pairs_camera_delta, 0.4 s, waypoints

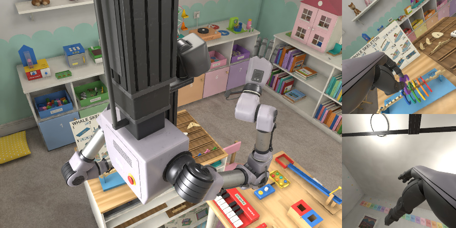R 319 -214 1019, 38 -61 69, 2 -75 -67, 96, tips 15 -12 123, 26 105 124, 5 106 125, -16 106 122, -40 102 103. L -216 208 1594, 2 75 66, 40 60 -69, 2, tips 14 -34 124, 21 -57 125, 5 -45 63, -12 -42 56, -28 -40 51. Base. Camera 1388, 2 -77 -64

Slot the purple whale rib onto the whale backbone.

R: position x=+0 y=+0 z=+0 thumb thumb_x=+0 thumb_y=+0 thumb_z=+0 index index_x=+0 index_y=+0 index_z=+0 ring ring_x=+0 ring_y=+0 ring_z=+0 | L: position x=-61 y=+42 z=+2 rotation rx=+0.2 ry=-13.2 rz=-8.1 grip=-2 thumb thumb_x=+4 thumb_y=-10 thumb_z=-3 index index_x=-1 index_y=+10 index_z=-4 middle middle_x=+0 middle_y=+0 middle_z=+0 ring ring_x=+0 ring_y=-1 ring_z=-1 little little_x=+0 little_y=+0 little_z=+0 | base forward=+0 left=+0 turn_left=+0.0
